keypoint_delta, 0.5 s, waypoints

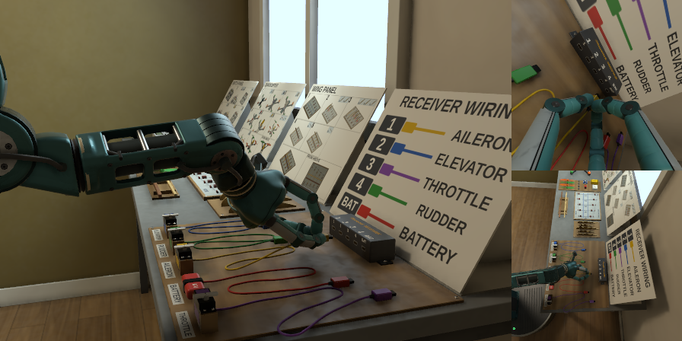R 95 254 757, 80 56 21, 49 -42 -77, 3, tips 0 -14 152, 0 0 145, -12 7 152. Camera 301, 0 20 98, 100 1 0

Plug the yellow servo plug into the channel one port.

R501508585503495503499498511t500513493i498499499m518489489
